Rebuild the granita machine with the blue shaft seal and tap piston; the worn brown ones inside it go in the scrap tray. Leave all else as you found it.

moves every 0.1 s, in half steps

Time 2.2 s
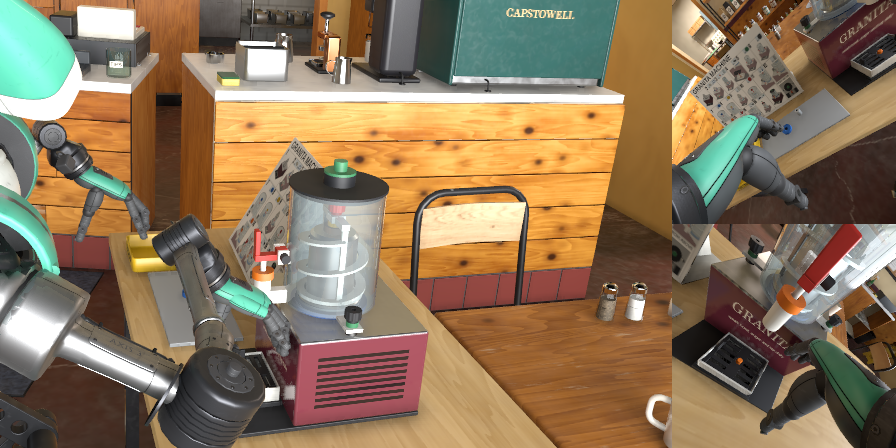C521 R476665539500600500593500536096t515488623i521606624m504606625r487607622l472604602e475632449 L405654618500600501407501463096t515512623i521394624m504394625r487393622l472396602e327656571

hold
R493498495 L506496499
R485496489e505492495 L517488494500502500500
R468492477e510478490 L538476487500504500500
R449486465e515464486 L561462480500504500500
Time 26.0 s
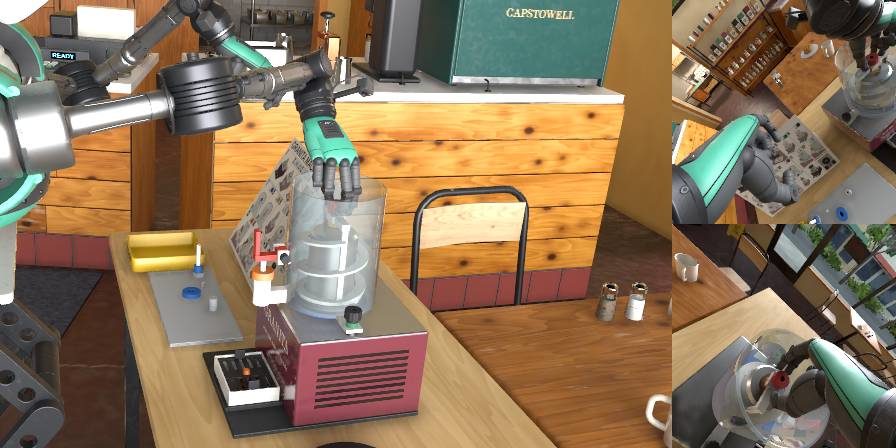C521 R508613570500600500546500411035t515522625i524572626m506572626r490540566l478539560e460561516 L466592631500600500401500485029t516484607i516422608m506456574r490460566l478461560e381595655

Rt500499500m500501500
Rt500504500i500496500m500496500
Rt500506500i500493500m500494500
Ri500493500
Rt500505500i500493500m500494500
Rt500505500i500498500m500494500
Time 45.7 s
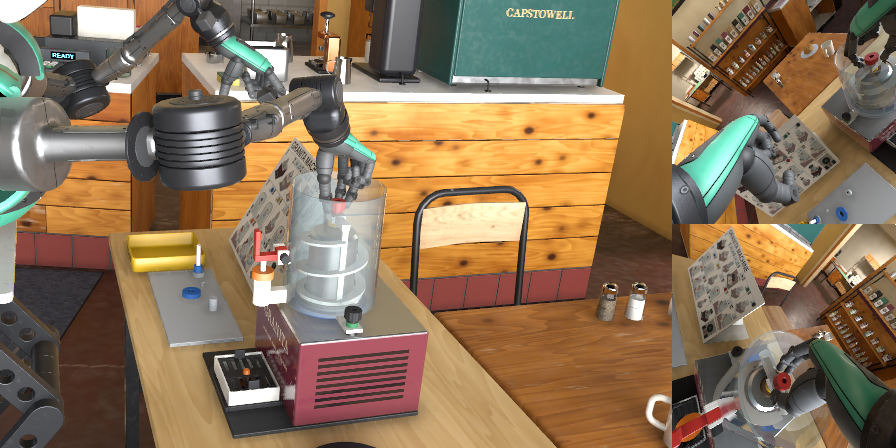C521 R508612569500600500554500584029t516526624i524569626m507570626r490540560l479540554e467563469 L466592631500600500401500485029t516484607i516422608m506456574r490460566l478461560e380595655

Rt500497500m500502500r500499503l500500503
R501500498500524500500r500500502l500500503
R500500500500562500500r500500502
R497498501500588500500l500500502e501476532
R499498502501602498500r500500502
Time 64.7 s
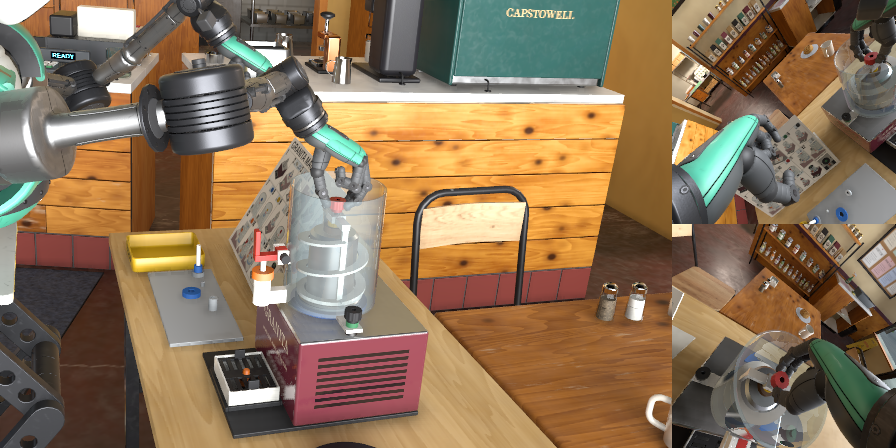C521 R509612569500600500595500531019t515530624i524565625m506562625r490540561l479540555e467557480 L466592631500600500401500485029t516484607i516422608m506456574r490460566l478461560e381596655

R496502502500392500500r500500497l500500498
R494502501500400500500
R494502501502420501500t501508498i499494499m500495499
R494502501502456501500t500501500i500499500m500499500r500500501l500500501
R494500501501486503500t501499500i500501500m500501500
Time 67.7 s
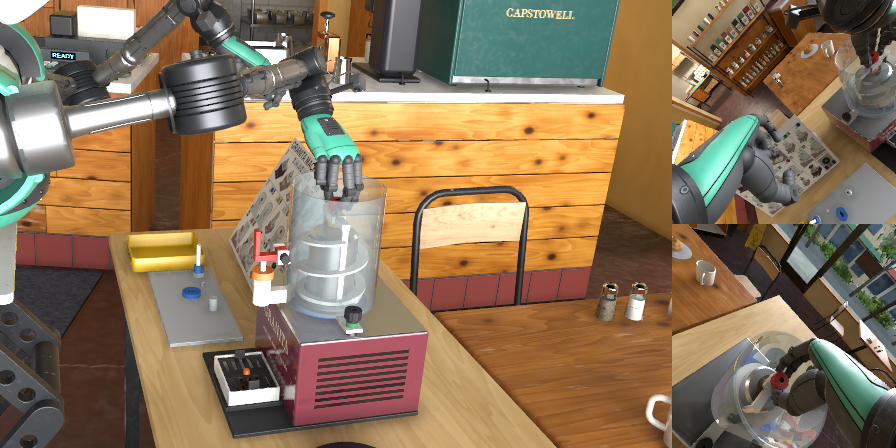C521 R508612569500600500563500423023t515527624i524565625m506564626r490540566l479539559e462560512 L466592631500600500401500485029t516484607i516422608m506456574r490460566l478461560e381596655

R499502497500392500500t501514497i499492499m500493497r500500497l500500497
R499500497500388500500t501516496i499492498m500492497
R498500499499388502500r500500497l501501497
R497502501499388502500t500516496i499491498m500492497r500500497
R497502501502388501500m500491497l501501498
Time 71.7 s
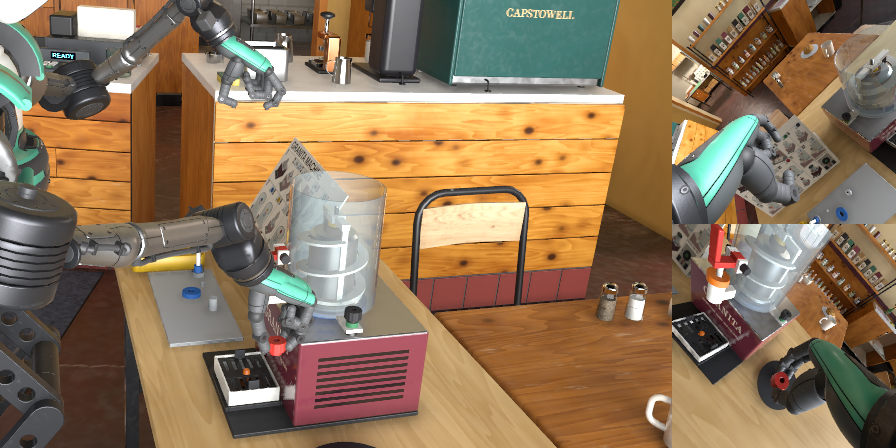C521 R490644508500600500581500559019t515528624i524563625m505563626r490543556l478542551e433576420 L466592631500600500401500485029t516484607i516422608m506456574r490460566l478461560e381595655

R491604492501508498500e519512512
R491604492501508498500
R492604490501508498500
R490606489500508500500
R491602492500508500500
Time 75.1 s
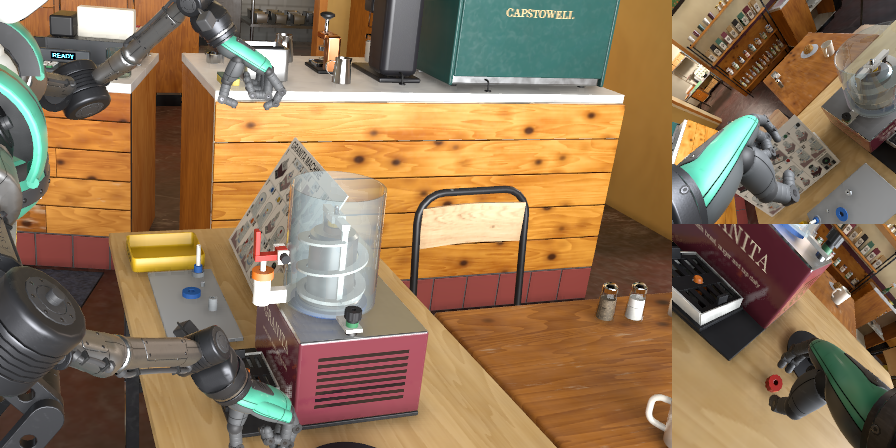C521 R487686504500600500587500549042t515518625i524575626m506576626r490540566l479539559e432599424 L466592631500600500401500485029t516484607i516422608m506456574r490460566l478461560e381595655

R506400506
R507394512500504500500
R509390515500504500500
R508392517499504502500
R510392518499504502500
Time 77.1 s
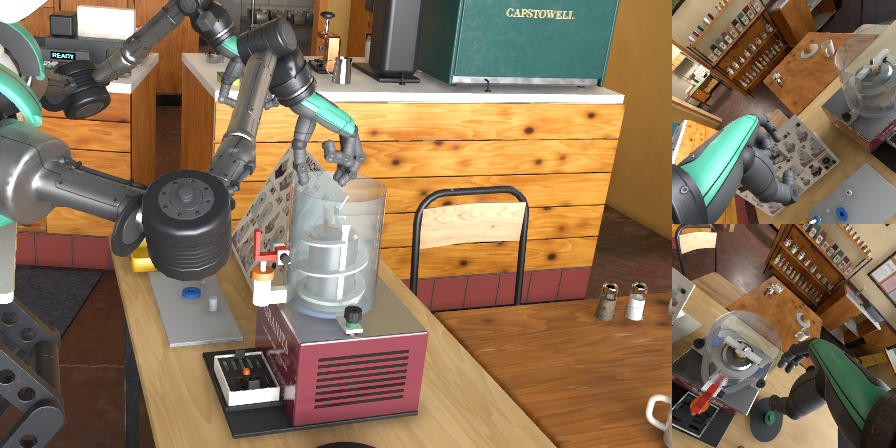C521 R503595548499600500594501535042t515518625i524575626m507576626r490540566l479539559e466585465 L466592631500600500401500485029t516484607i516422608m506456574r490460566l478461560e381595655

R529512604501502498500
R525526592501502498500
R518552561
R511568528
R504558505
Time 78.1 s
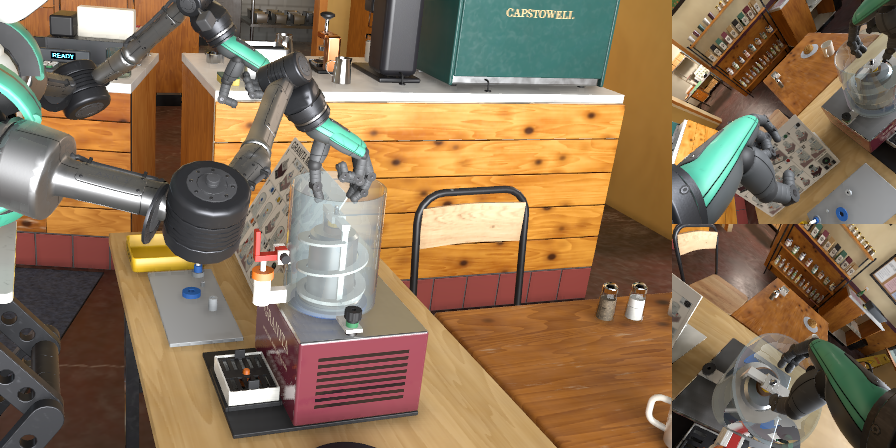C521 R508609568500600501594500534042t515518625i524575626m507576626r490540566l479539559e468588481 L466592631500600500401500485029t516484607i516422608m506456574r490460566l478461560e381595655

hold
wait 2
R498510499500502500500
R498520499
R500530500
R501532498498502499500
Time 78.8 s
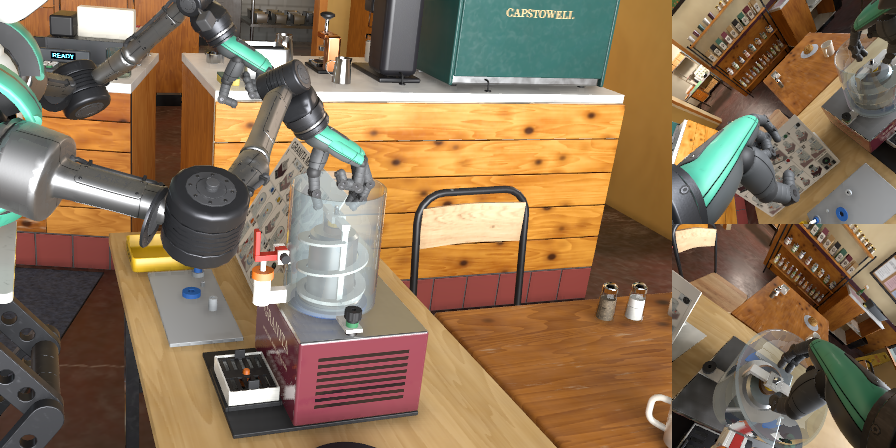C521 R508613568500600501594500533042t515518625i524575626m507576626r490540566l479539559e467590480 L466592631500600500401500485029t516484607i516422608m506456574r490460566l478461560e381595655

R501528498
R500524500
R500514500
hold
hold
Rt500503500i499497500m500496500
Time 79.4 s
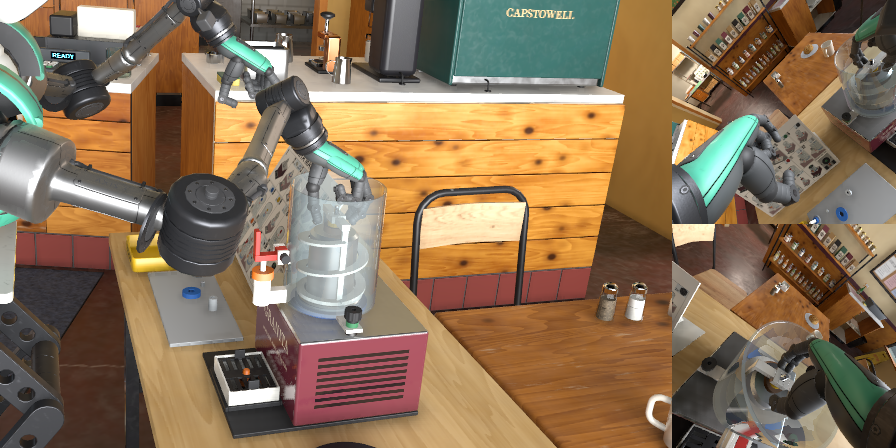C521 R509618568500600500595500532042t515518625i524575626m507576626r490540566l479539559e467592480 L466592631500600500401500485029t516484607i516422608m506456574r490460566l478461560e381595655

Rt500506500i499494500m500494500
Rm500494500
Rt500505500i500494500m500494500
Rt500505500i500495500m500494500
Rt500505500i500494500m500494500
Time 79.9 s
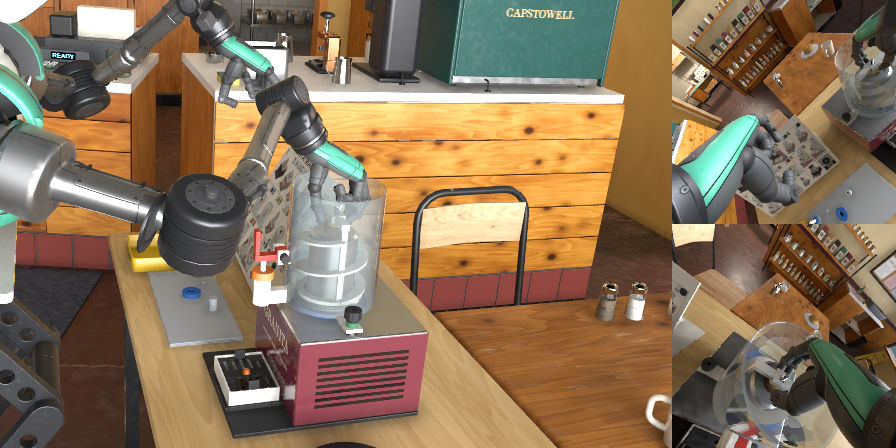C521 R509618568500600500595500532028t515525625i523568626m507568626r490540566l479539559e467592480 L466592631500600500401500485029t516484607i516422608m506456574r490460566l478461560e381595655

Rt500505500i500499500m500499499
Rt500505500
Rt500505500i500501499
Rt500505500
Rt501505498i500495499m500496499
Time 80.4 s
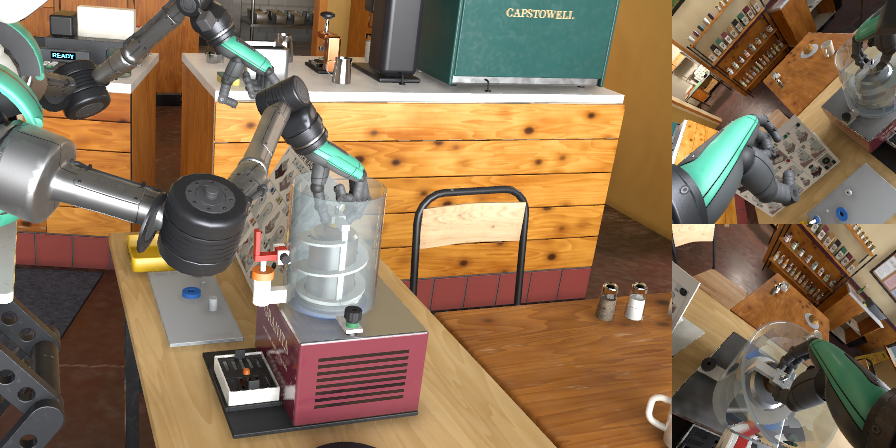C521 R509618568500600500595500532022t515531625i524568625m507568626r490540566l479539559e467592480 L466592631500600500401500485029t516484607i516422608m506456574r490460566l478461560e381595655

Rt501514495i499489498m499491497r500500498l500500498
Rt502522491i498485496m499486495r500500497
Rt503524491i498485496l501500497
Rr500500497
Rr500500497l501501498
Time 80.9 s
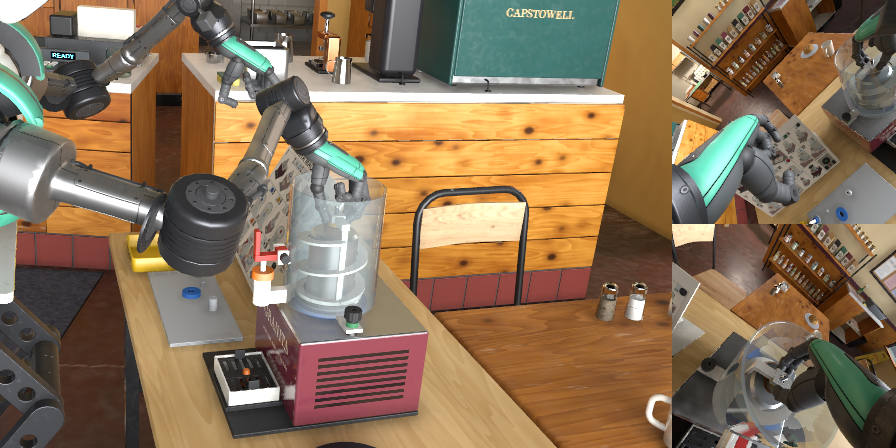C521 R509618568500600500595500532018t515532624i524566626m506566625r490540563l479539556e467592480 L466592631500600500401500485029t516484607i516422608m506456574r490460566l478461560e381595655

Rl500500498
Rr500500497l500500498
hold
Rr500501497l500501498
R498488499
R498478499
R497468501r500501499l500501498e503494507
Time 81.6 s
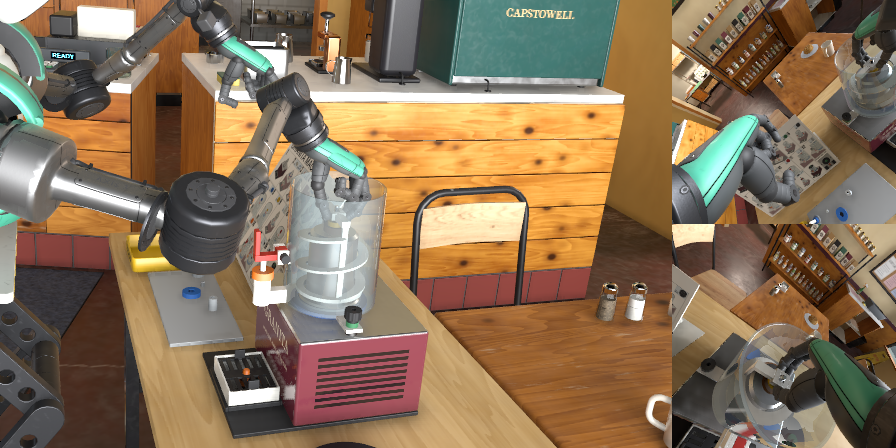C521 R509616568500600500595500532018t515532624i524565626m506566625r490541558l479541552e467591480 L466592631500600500401500485029t516484607i516422608m506456574r490460566l478461560e381595655

R497462501
R498446499
R498424499r499501499
R498414499
R500408500
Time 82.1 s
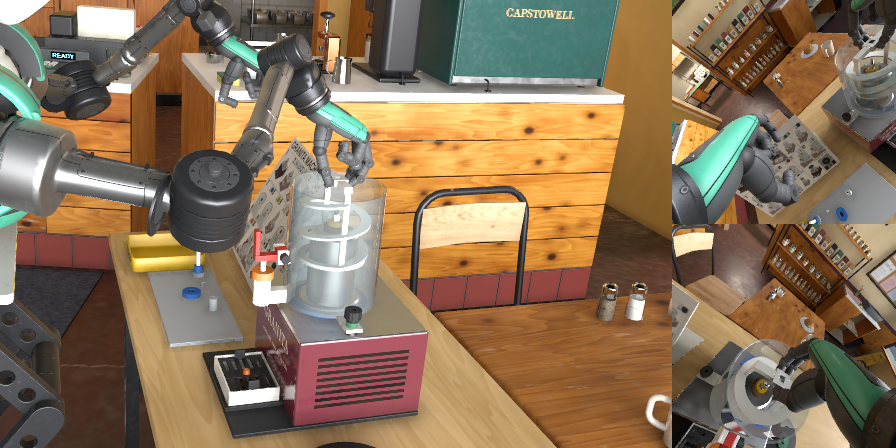C521 R508600568500600500595500532018t515532624i524565626m506566625r490542556l478541551e468584483 L466592631500600500401500485029t516484607i516422608m506456574r490460566l478461560e381595655

R500406500
R500406500e501454524
R500406500e499456528
R498408499
R499410494
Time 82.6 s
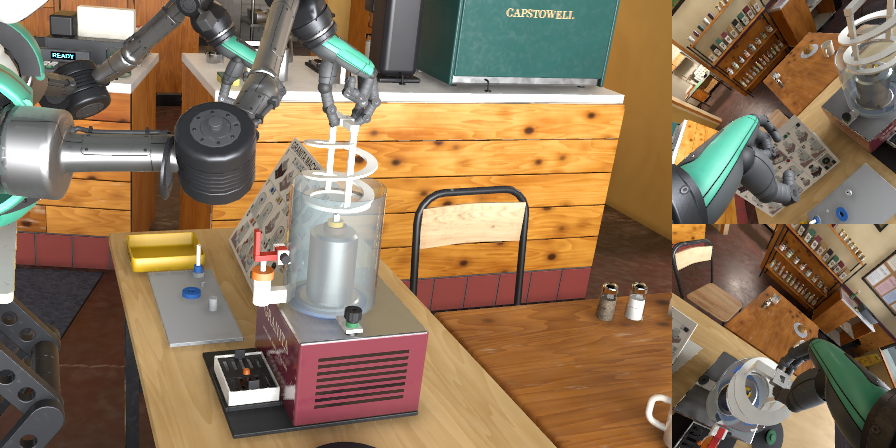C521 R508575568500600500595500532018t515532624i524565626m506566625r490542556l478541551e469571489 L466592631500600500401500485029t516484607i516422608m506456574r490460566l478461560e381595655

R504414483
R511442450e498458466
R519472415 L502500497
R526492393 L507500485500502500500
R527500387 L517498473500504500500
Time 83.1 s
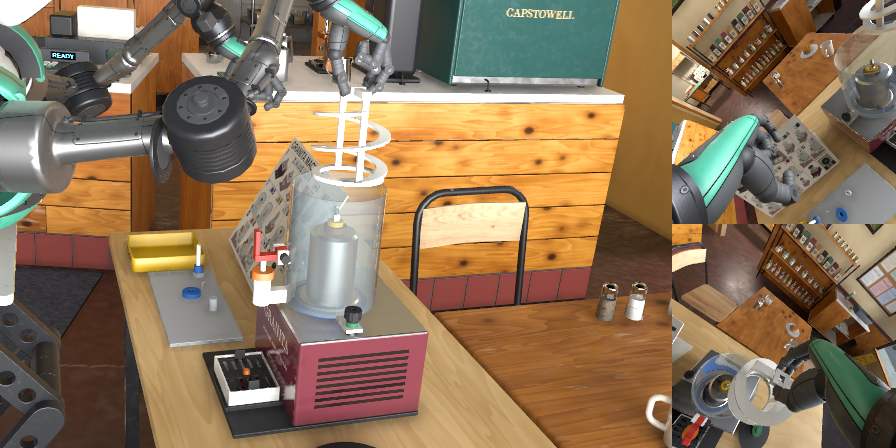C521 R512562552500600500595500532018t515532624i524565626m506566625r490542556l478541551e468564478 L466592630500600500401500485029t516484607i516422608m506456574r490460566l478461560e382596654

R524506387 L531502451500508500500
R525504390 L546506432500510500500
R527504391 L554508418500512500500
R524504392 L560508410501514498500
R523504396 L562508407501516498500
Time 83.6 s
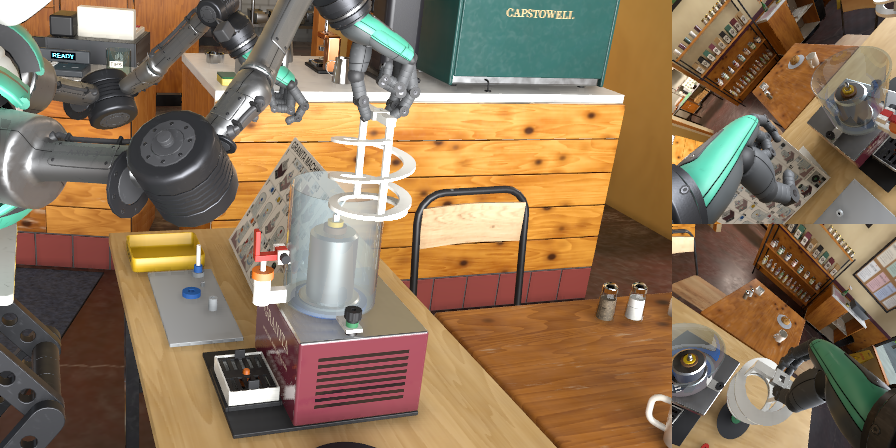C521 R519564522500600500595500532018t515532624i524565626m506566625r490542556l478541551e464568456 L479594612500600500400500495029t516484607i516422608m506456574r490460566l478461560e398597646

R520502409 L561510408501516498500
R514502433 L561510408500514500500
R507500459 L561508408498514499500
R504498483 L561508408499514497500
L560510410499514497500
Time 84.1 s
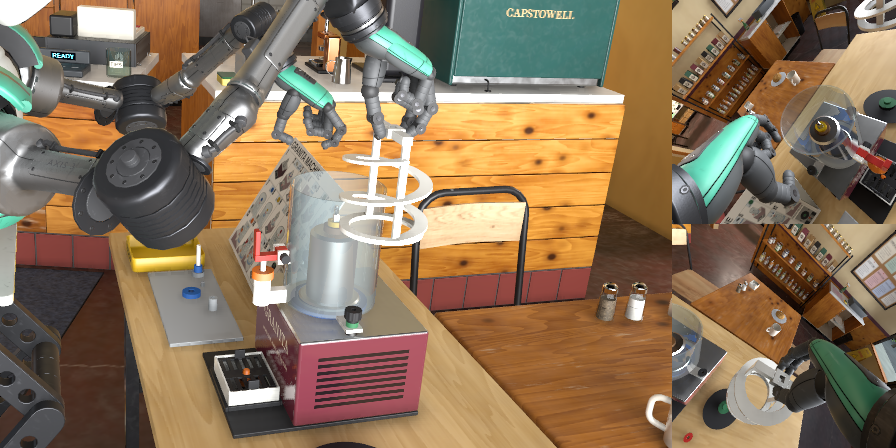C521 R522565507500600500595500532018t515532624i524565626m506566625r490542556l478541551e459570447 L496596587499600500400499509029t516484607i516422608m506456574r490460566l478461560e416595631

L559518412499514497500
L555528417499514497500
L537552438
L520570465
L507564485498500499500
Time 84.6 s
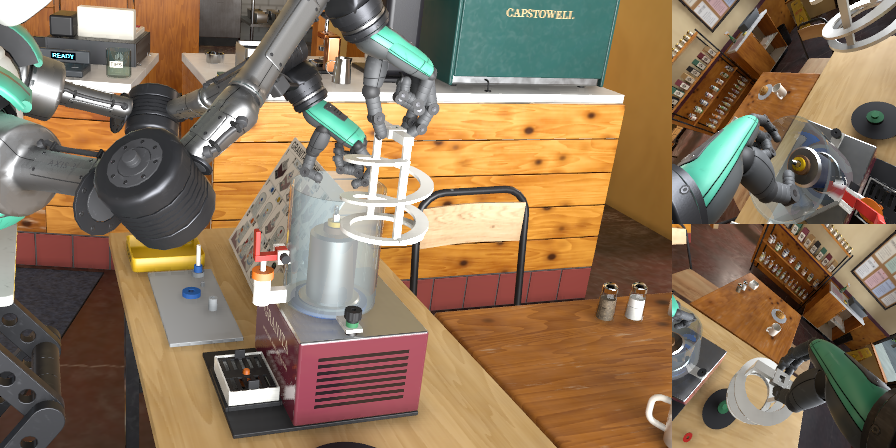C521 R522565506500600500595500532018t515532624i524565626m506566625r490542556l478541551e460570447 L508607569500600500402500518029t516484607i516422608m506456574r490460566l478461560e423597618

L502540494
L501518498
hold
hold
hold
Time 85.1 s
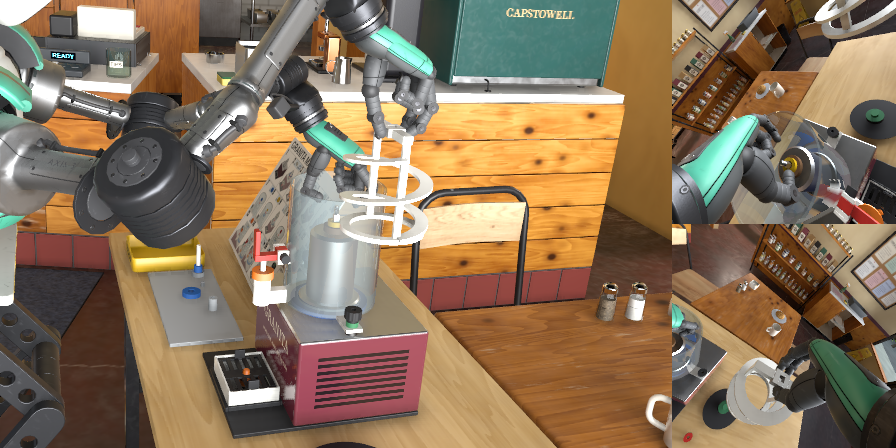C521 R522565507500600500595500532018t515532624i524565626m506566625r490542556l478541551e460570447 L509613568500600500402500518029t516484607i516422608m506456574r490460566l478461560e422600618

hold
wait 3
L497498501
hold
hold
hold
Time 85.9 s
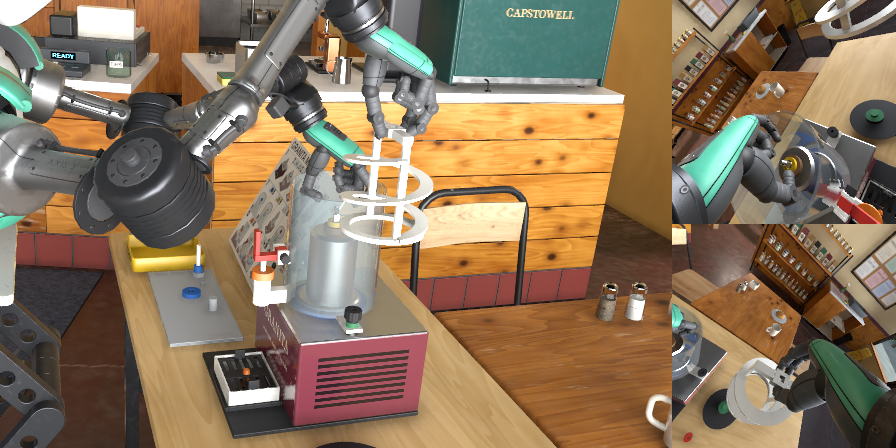C521 R522565507500600500595500532018t515532624i524565626m506566625r490542556l478541551e460570447 L508613568500600500402500518029t516484607i516422608m506456574r490460566l478461560e422600618

L500508504e497496505
Re502502504 L500516507
L502520508
Rt502524491i498486495r500501499 L499526509
L501524510
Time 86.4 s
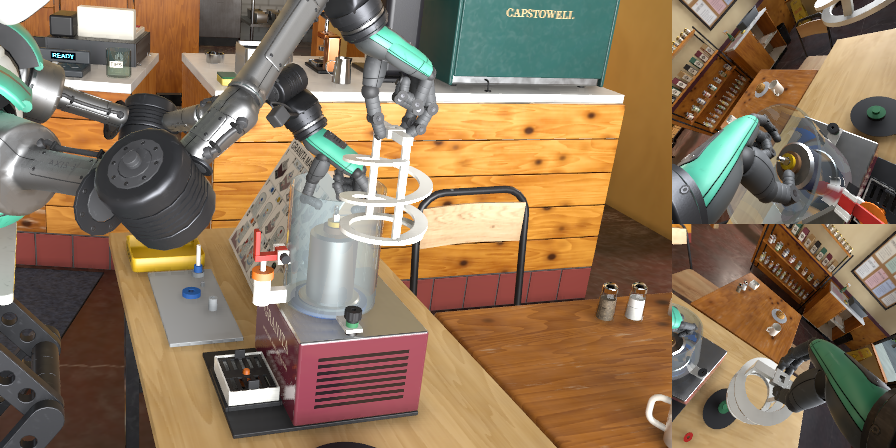C521 R522565507500600500595500532018t515532624i524565626m506566625r490542556l478541551e460570447 L509617570500600500402500518029t516484607i516422608m506456574r490460566l478461560e421601619

L501526510500502500500
R498498499 L501526510
L499528509
L498528506
L501518506
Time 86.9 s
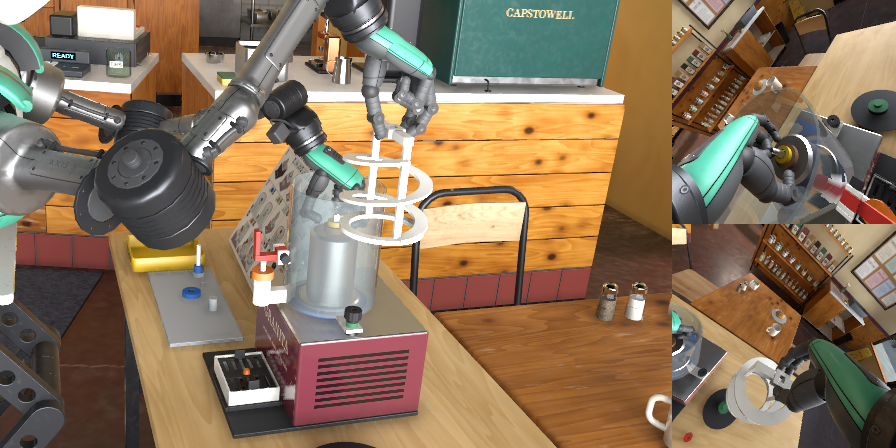C521 R522565507500600500595500532018t514532624i524565625m506566625r490543556l478541551e460570447 L509624572500600500402500519029t516484607i516422608m506456574r490460566l478461560e419604621

L501508503
L499502502
hold
Lt500498500i500503500
Lt501495500i501505500
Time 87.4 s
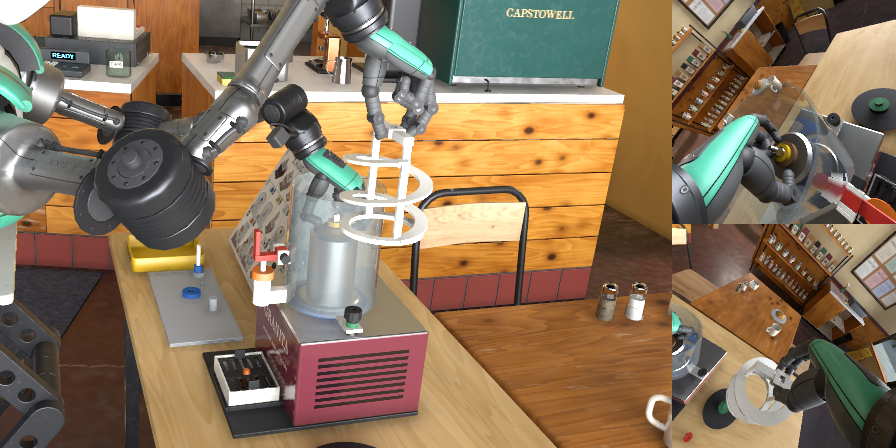C521 R522565507500600500595500532018t514532624i524565625m506566625r490543556l478541551e460570447 L509626573500600500402500519028t516483607i516424608m506456574r490460566l478461560e418605621

hold
Lt501496500i501505500
Li500505500
Lt500498499i500505500
Lt500500499i499500500
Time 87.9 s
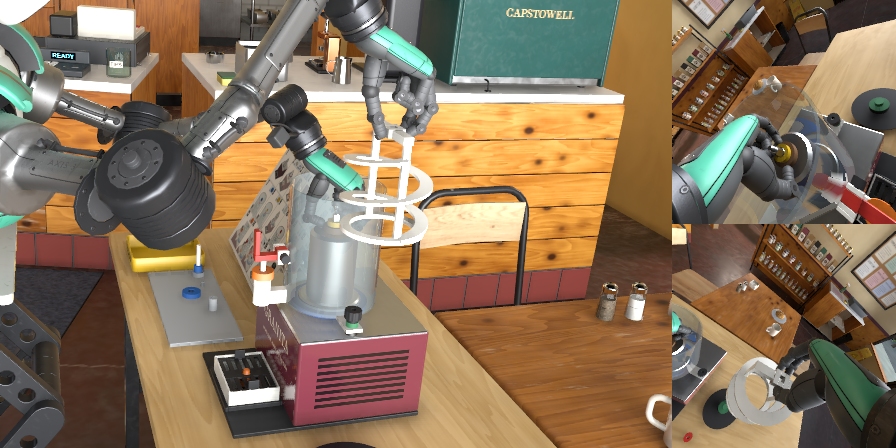C521 R522565507500600500595500532018t514532624i524565625m506566625r490543556l478541551e460570447 L509626573500600500402500519020t517478607i517430608m506456574r490460566l478461560e418605621

Li500502499m500500499r500500499
Lt500499499i501503498m500500497r500500497l501500497
hold
Lt500497499i501505499m500500497r500500497
Lm500500497r500500497l501500498
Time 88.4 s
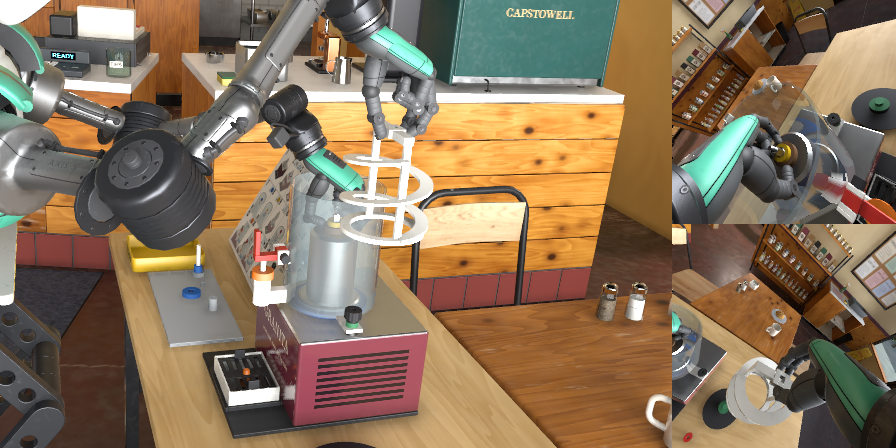C521 R522565507500600500595500532018t514532624i524565625m506566625r490543556l478541551e460570447 L509626573500600500402500519019t517478606i517431607m506456571r490460563l479461557e418605621

Lt500497500m500500497l501500498
Lm500500497r500500497l500500498
L500488500m500500497l500500498
L500476500m500500497r500499498l500499498
Rt504524491 L500468500
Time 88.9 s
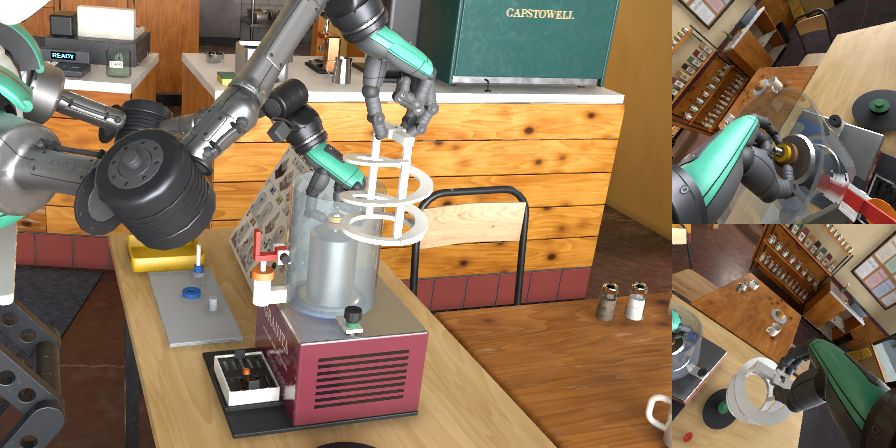C521 R522565507500600500595500532018t514532624i524565625m506566625r490543556l478541551e460570447 L509622573500600500402500519018t517477607i517431608m506456566r490460559l479460553e419604621

L498464499
L498462499m500499499r500499499l500499499
L500456500
L499442502
L497426505r499499499
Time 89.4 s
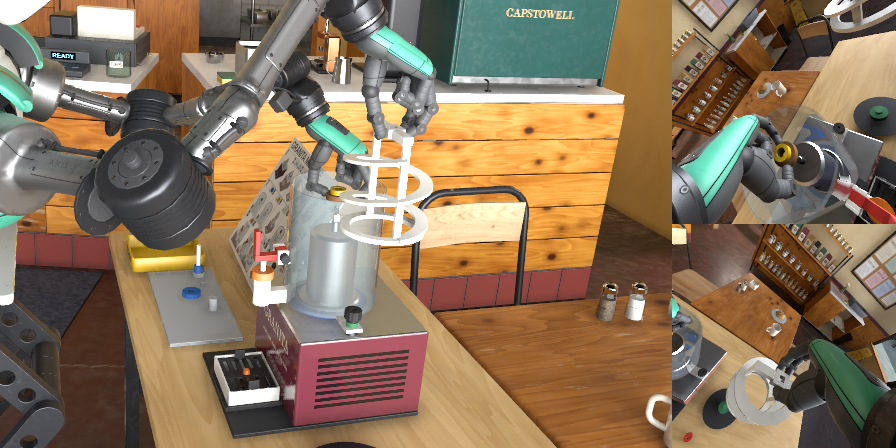C521 R522565507500600500595500532018t515532624i524565625m506565625r490543556l478541551e460570447 L509610573500600500402500519019t517477607i517431608m506455565r490459558l478459552e421599620

L485422519500496500500
L470432540502490501500
L451462566500484500500e471492550
L439496584500480500500
L434514593500480500500
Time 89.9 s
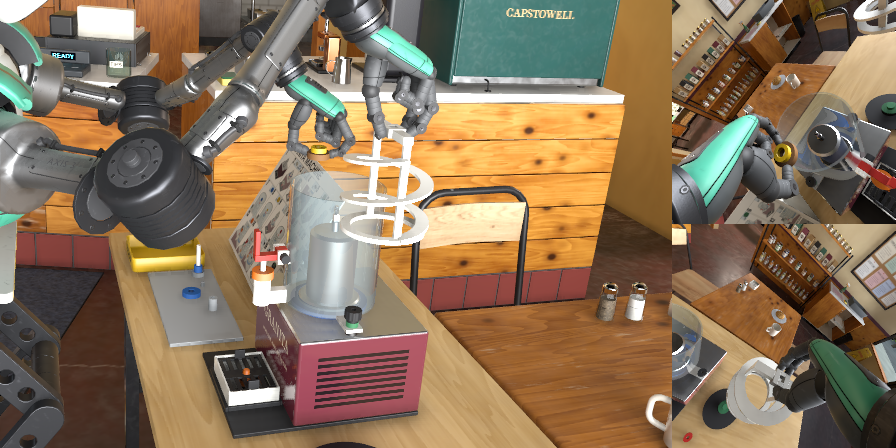C521 R522565506500600500595500532018t515532624i524565625m506565625r490543556l478541551e460570447 L500599586501600500400501508019t517477607i517431608m506455565r490458558l478459552e417595630

L432522592501480503500
L434528588501478503500
L434536586499478502500
L435544584499480502500
L434550581501480503500
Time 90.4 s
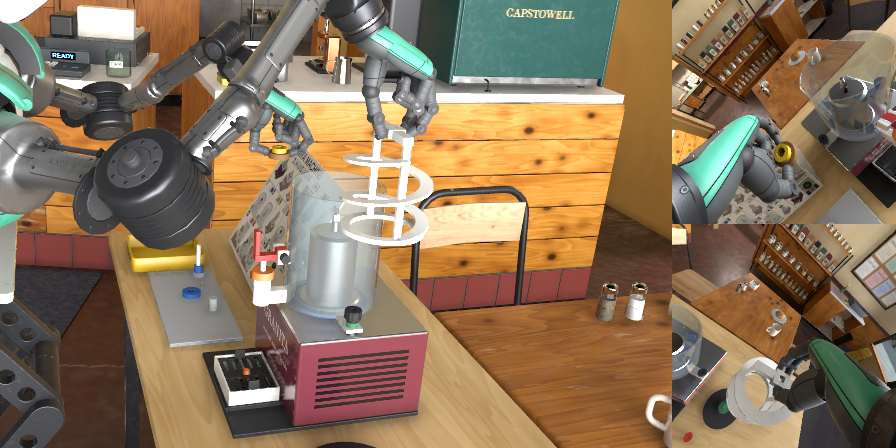C521 R522565507500600500595500532018t515532624i524565625m506565625r490543556l478541551e459570447 L480608611501600500401501487019t517477607i517431608m506455564r490458558l478459552e396602645

L436556578501480503500
L438560575499480502500
L439564573500480500500e392490536
L439564573500482500500
L439562573501482503500
